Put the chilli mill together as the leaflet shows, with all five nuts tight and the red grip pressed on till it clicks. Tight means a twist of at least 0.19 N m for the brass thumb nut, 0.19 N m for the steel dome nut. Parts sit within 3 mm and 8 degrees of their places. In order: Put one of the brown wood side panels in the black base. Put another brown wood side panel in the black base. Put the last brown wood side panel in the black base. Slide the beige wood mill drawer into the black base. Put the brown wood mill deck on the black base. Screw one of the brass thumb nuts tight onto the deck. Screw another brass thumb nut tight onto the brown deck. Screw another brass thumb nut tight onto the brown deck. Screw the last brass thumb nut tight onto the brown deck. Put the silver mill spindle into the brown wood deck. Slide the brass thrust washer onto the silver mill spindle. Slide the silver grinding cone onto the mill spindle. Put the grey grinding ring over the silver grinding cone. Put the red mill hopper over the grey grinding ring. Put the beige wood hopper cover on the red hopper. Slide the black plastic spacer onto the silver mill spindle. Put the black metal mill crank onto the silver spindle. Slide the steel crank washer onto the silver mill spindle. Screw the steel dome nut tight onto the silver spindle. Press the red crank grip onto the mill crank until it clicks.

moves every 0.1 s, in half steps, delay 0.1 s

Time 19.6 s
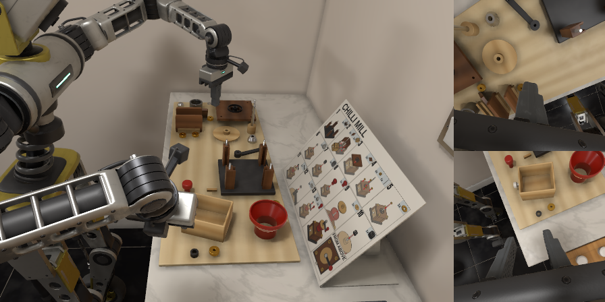C536 R482623364506587550599500488042e409582306 L499633498500600500442500419000e448570544

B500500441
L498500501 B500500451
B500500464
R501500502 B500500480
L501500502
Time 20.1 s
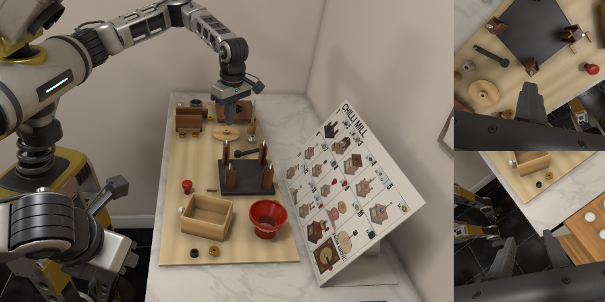C536 R463623343517586547594500467042e382582304 L510633470500600500425500434000e469570528

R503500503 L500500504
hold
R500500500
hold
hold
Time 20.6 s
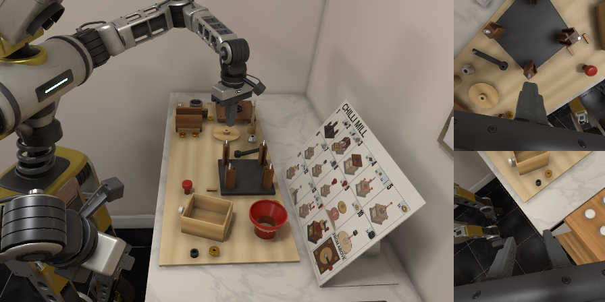C536 R462623342518586547594500465042e381582304 L510633468500600500424500435000e470570528

hold
L492504510500494500532
L483506525500486500500
L469512547500476500500
L454518568500466500500
L443522586500456500500
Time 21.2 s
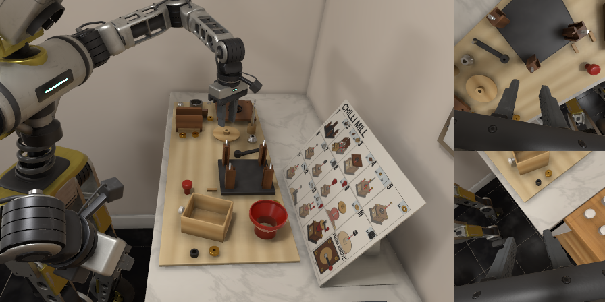C536 R462623342518586547594500465042e381582304 L507634474500600500431500428032e466571533

L436524596500450500500
L433526599501448502500
L432528600501448502500
L433528597500448500500
L435528594500450500500
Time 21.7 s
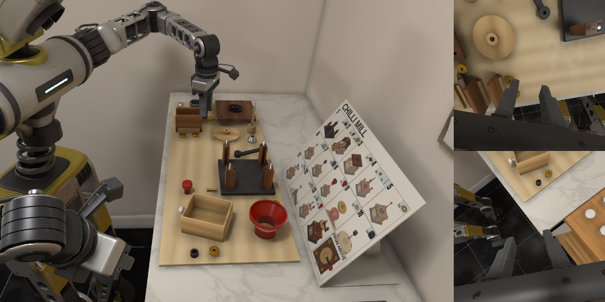C536 R461623342518586547594500465042e381582304 L491640497500600500466500406032e441585554

L445528581501458502500e397558521
L457528564501466502500e421550506
L475524540501478502500
L487516519501490502500
L495510509
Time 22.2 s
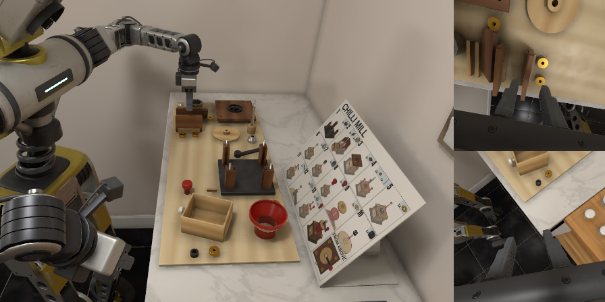C536 R461623342518586547594500465042e381582304 L476648519501600499506499400032e416599559

hold
hold
hold
L499506498
L498516496
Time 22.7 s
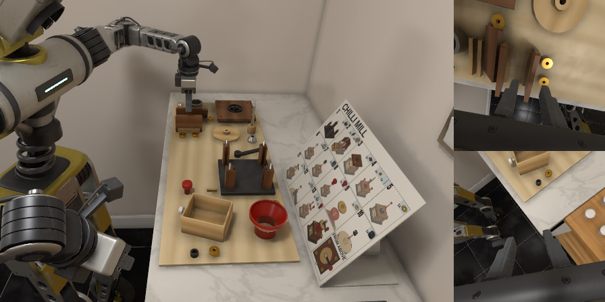C536 R461623342518587547594500465042e381582304 L476650520500600500507500400032e415600559

L500530496502498499500
L500540496
L499540498
L500534500
L500524500e502488504
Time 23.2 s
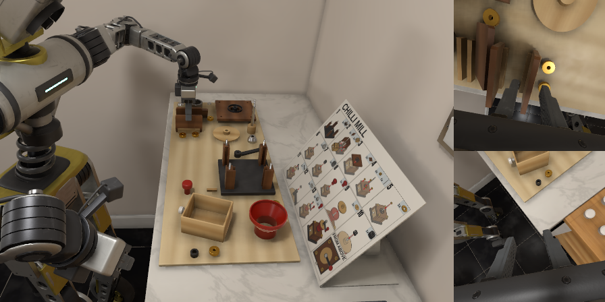C536 R462623342518587547594500465042e381582304 L475658519500600501508501400032e416598559

L500512500
L500504500
hold
hold
hold
L499500498499500498468
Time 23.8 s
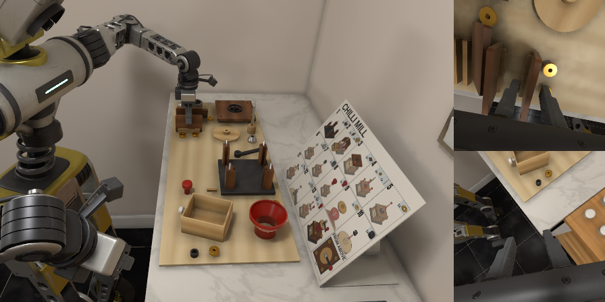C536 R461623342518586547594500465042e381582304 L475661519500600501508501400032e417597559

hold
L500500500
hold
hold
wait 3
L500494500
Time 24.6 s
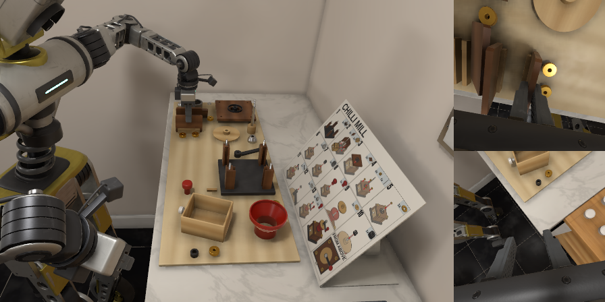C536 R461623342518587547594500465042e381582304 L475661519501600500508500400007e416597559

L500486500
L501470497500502500500
L504452494500504500500
L511436482500514500500
L521428464501526502500
